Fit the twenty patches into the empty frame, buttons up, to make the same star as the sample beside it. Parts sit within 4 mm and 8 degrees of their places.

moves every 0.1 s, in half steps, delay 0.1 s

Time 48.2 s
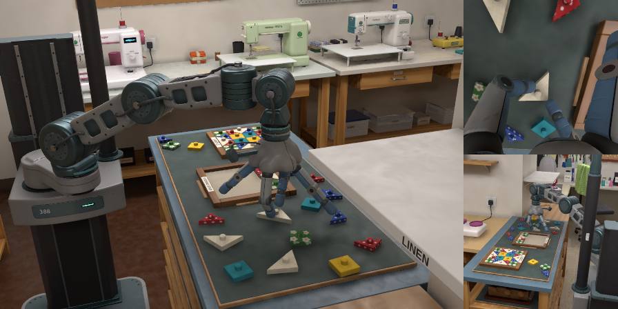C523 R520629478500600500543500590029t500476657i624500638m500524658r376500638e453573503

R500502500t500505500m500495500e498500499
R498504499t500503500m500497500e498502499
Rt500503498i498500501m500494497r501500501e498502499
Rt500503498i495500505m500492496r504500504
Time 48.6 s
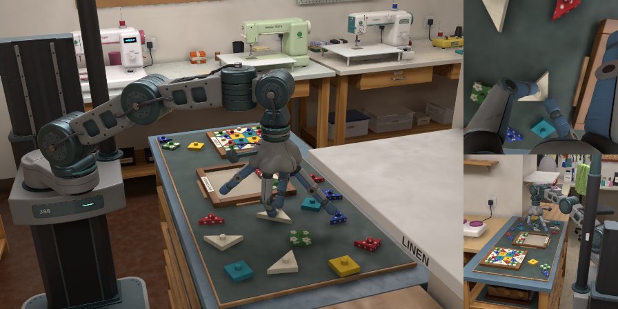C523 R520629478500600500543500590021t500481658i624500638m500521659r376500638e453574503

Rt500505498i493500506m500491496r506500505
Ri493500505r506500505
Ri493500505r505500504
R500498500i493500505r507500505
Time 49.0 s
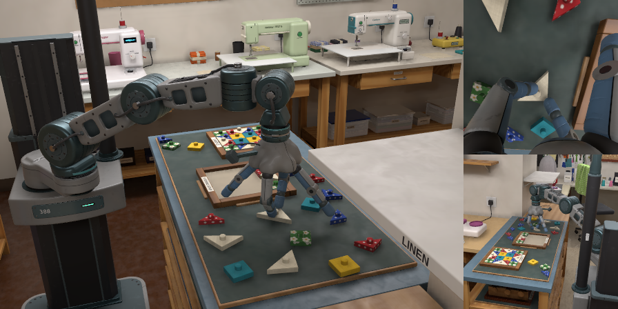C523 R520629478500600500543500590021t500481658i618500644m500521658r381500643e453574503

R500490500e504492508
R498478503500496500500i495500504r506500504e500480513
R494466511500490500500i495500503r506500504e497470520
R489460522500484500500e490458530
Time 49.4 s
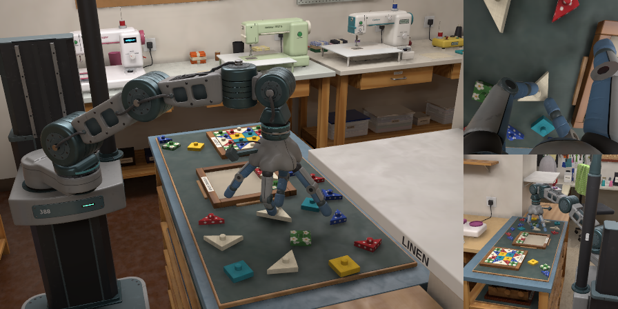C523 R520627478500600500542500591021t500481658i611500649m500521658r388500648e453571504

R482458534500476500500e482450531
R479464545500468500500e474452528
R475474544500466500500e469454525
R476486547500464500500
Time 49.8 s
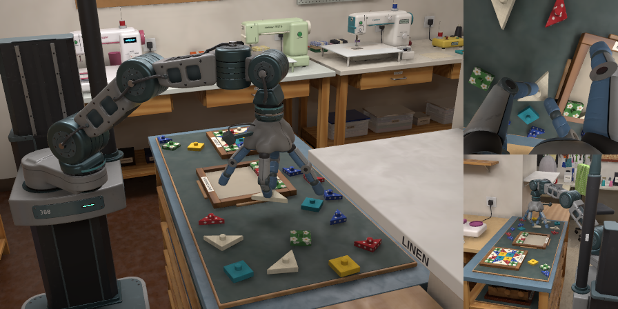C523 R517620484500600500529500596021t500481658i607500651m500521658r392500650e449562510

R474494548499464502500
R476500547499464502500
R478504546502466501500
R477506545502466501500
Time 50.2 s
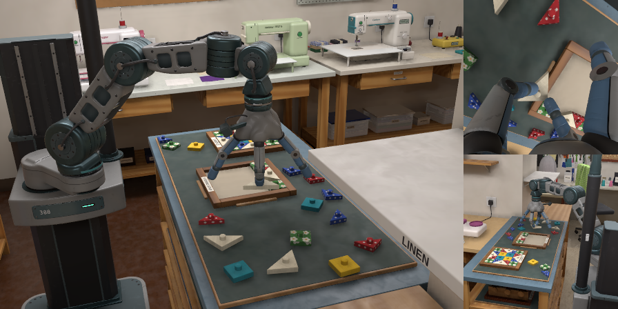C523 R512618495500600499500501600021t500481658i607500651m500521658r392500650e442554515

R476508542500468500500
R481510536500474500500
R488508523500482500500
R493506512502490501500
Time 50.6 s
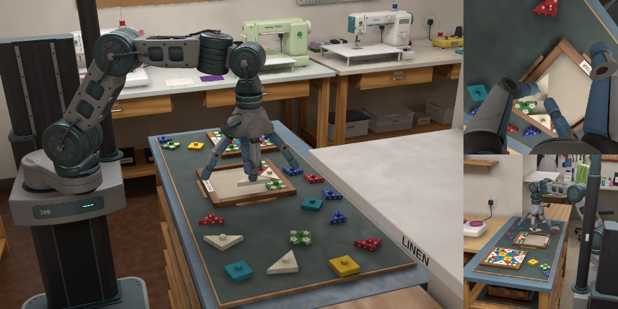C523 R507620503500600499478501598021t500481658i607500651m500521658r392500651e436550518

R497502508
hold
R500498500500500500500
hold
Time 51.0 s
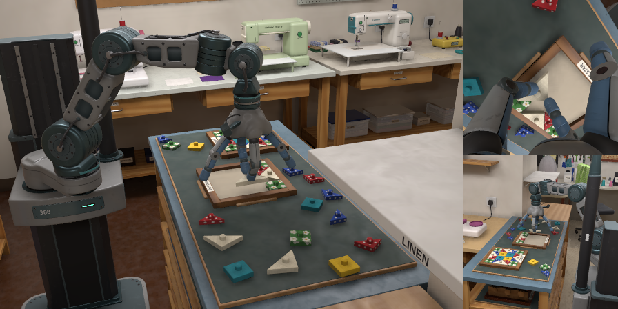C523 R506620505500600500473500596021t500481658i607500651m500521658r392500651e436549518

R500500500
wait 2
R498502499
R498506499
R500510497
R500512497
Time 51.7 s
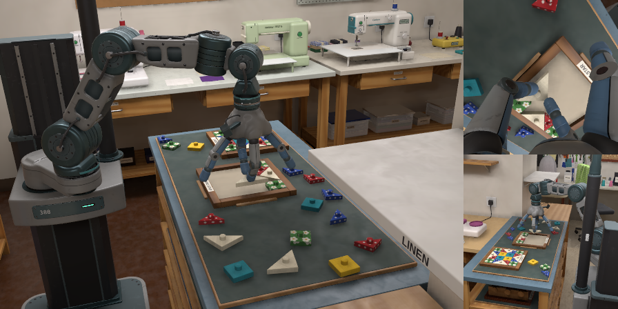C523 R506621505500600500473500596021t500481658i607500651m500521658r392500651e436549518

R500512497
R498512499
R500512500
R500512500
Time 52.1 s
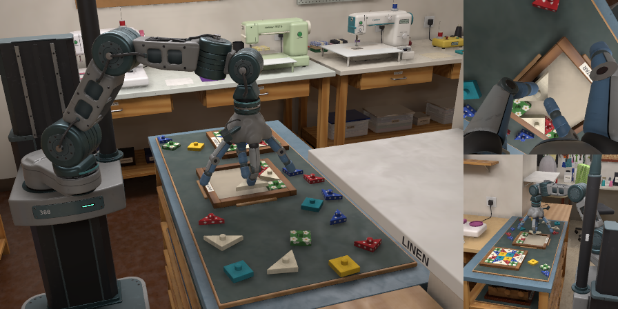C523 R506623505500600500473500596021t500481658i607500651m500521658r392500651e436550518

R500512500
R500510500
R501510498
R502508497
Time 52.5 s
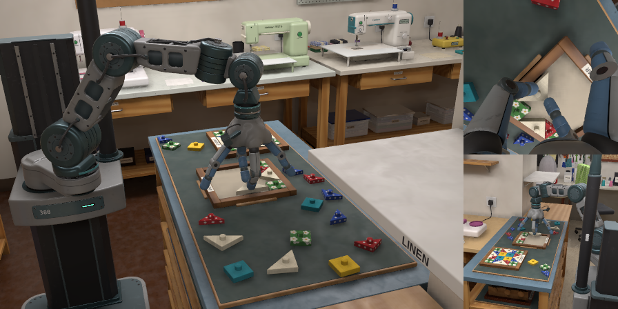C523 R506626505500600500473500596021t500481658i607500651m500521658r392500651e436550518

R502506494
R502504494
hold
R501502498t500503498i502500499m500492496r499500499
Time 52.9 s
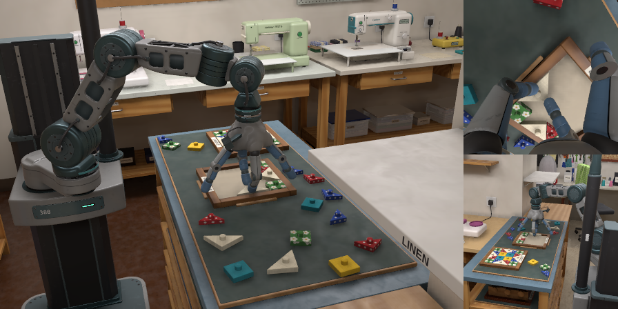C523 R507627504500600500473500596021t500482657i607500651m500522659r392500651e437551517

Rt500500499i509500494m500495497r492500494
Rt500497500i515500489m500499498r486500490
Rt500496501i515500489m500500499r485500489
Rt500496501i509500493
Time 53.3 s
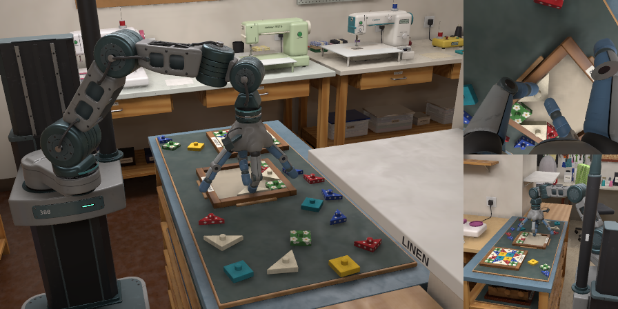C523 R507628504500600500473500596022t500481657i614500646m500522658r386500646e437551517

Ri505500496
Rt500499500
hold
hold
R500492500m500499499
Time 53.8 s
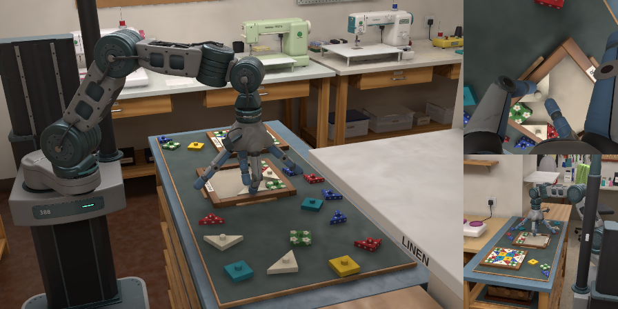C523 R507628504500600500473500596027t500477658i624500638m500523658r376500638e437551517

R500482497
R495474486500502500500
R490470470500506500500t500497500m500502500
R483472443500510500500
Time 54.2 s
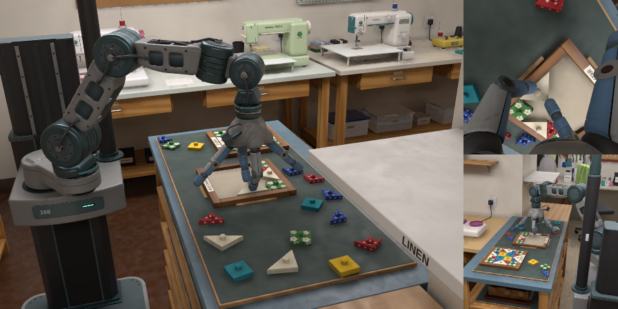C523 R507625503500600500474500596026t500477658i624500638m500523657r376500638e437550517

R479474425500514500500t500498500m500502500
R474482414500516500500
R474488411500516500500
R473496408500516500500
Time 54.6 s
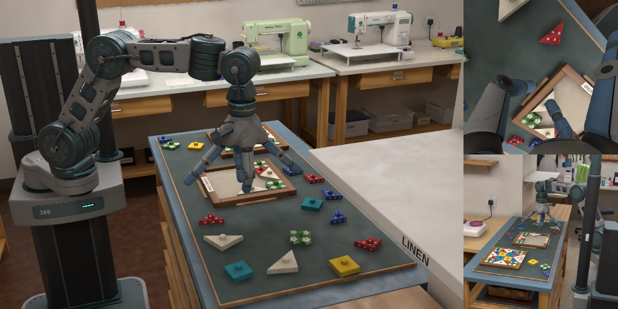C523 R502619489500600500483500599031t500475658i624500638m500525657r376500638e434550511

R473500408500516500500
R473504408500516500500
R474506411500516500500
R475510417498516499500
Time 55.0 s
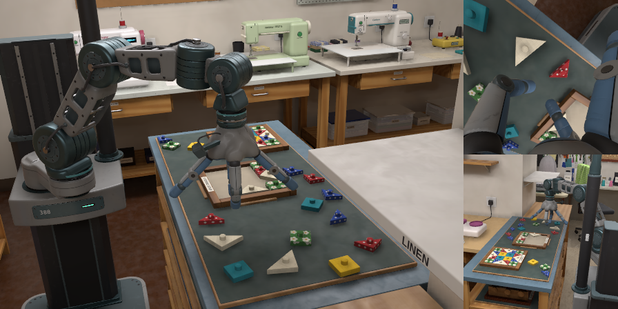C523 R497619469500600500494500600031t500475658i624500638m500525657r376500638e433553502

R477512423498514499500
R483510443500510500500
R490508460500508500500
R496504482
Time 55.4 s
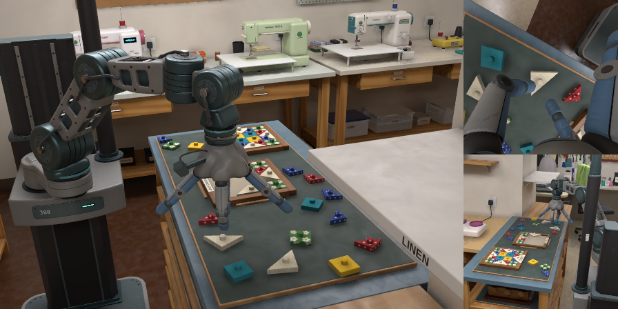C523 R492621454500600500504500600031t500475658i624500638m500525657r376500638e432557494

hold
R500500500
hold
hold
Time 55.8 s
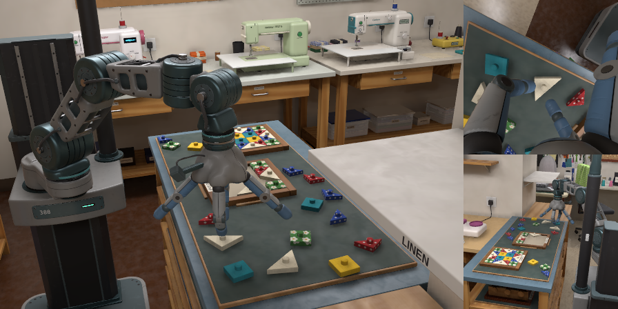C523 R492622451500600500506500600031t500475658i624500638m500525657r376500638e433558493

R500510500
R500520500
R498526499
R498524499
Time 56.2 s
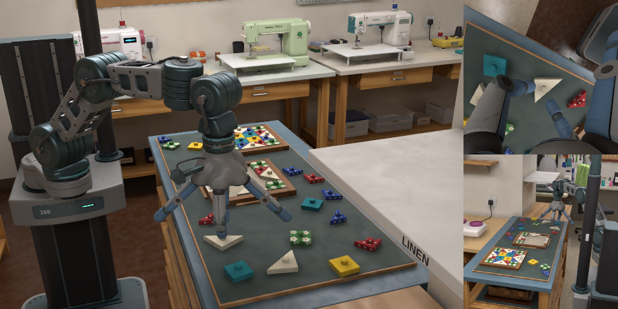C523 R492624451500600500506500600031t500475658i624500638m500525657r376500638e433558493

R500520500
R502516501
R502510501
R500506500t500505500m500496500
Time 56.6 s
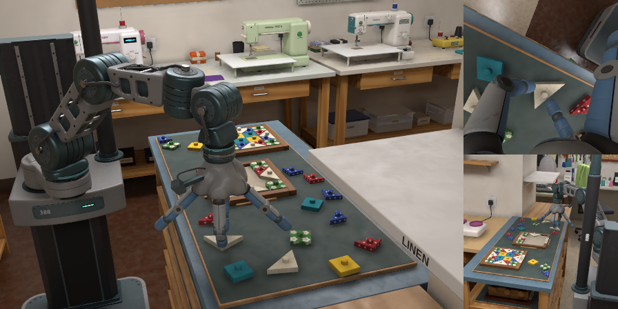C523 R492628451500600500506500600031t500475658i624500638m500525657r376500638e433559492

R497504500
R499504502t500505500m500496500
R500502500t500505500m500495500
R500504500t500505500m500495500
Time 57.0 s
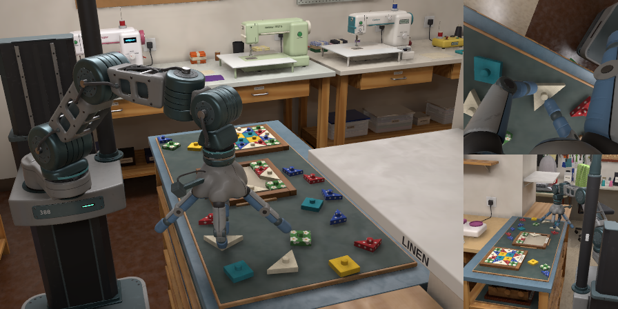C523 R491629451500600500506500600023t500480658i624500638m500522657r376500638e432558492

R500504500t500502499i499500501m500497499
Rt500504497i496500503m500494496r503500503
Ri494500505r506500505
Rt500507498i493500506m500492497r507500506
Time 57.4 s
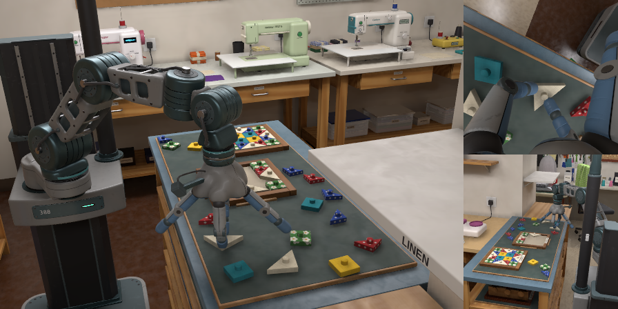C523 R492629451500600500506500600021t500480658i622500640m500521657r377500639e432558492

Rt500506498i493500505r506500505
R500498500i493500505r507500505
R500490500i493500505r506500504
R501478508500498500500i494500504r505500503
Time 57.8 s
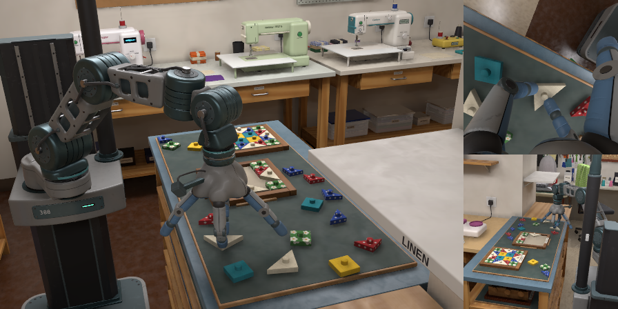C523 R492629451500600500506500600021t500481658i614500646m500521658r384500645e432559493

R501466526500496500500i494500504r506500504
R505460551500494500500
R506458576500492500500
R509466596500490500500
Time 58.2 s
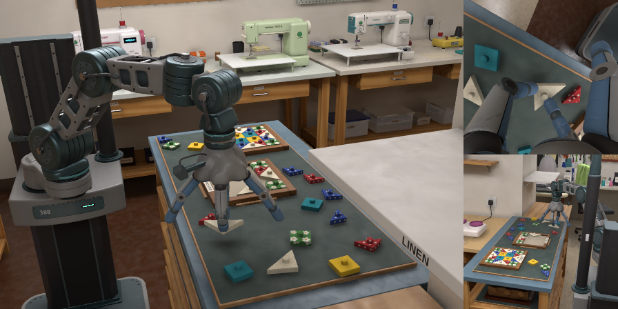C523 R492622458500600500503500600021t500481658i608500650m500521658r392500650e431556496

R508476603500488500500
R509486606502488501500
R509494606502488501500
R510500607502488501500
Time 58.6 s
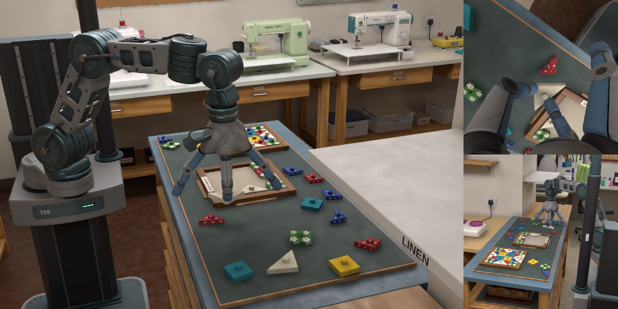C523 R494618477501600500496500600021t500481658i607500651m500521658r393500651e428548507

R509500606502488501500
R509500606500488500500
R509500606500488500500
R510500607502488501500
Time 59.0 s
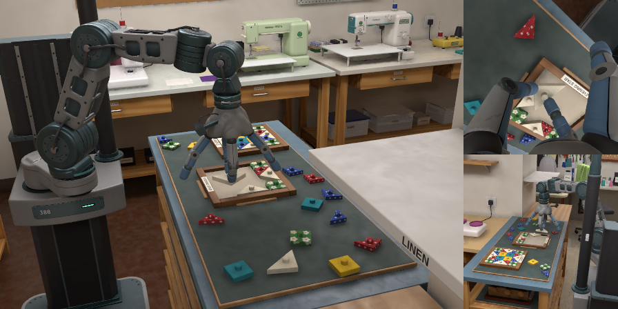C523 R496618502500600499486501599021t500481658i607500651m500521658r393500651e426545516

R510502604502488501500
R509506602500488500500
R509510596500488500500
R506510579502490501500
